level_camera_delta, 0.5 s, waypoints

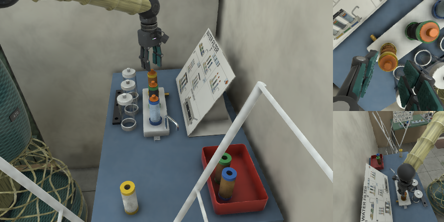R -76 530 974, 0 100 1, -77 0 -64, 46. Camera 721, -2 63 78, 100 3 0

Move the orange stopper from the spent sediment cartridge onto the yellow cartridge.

R500525501500500500486
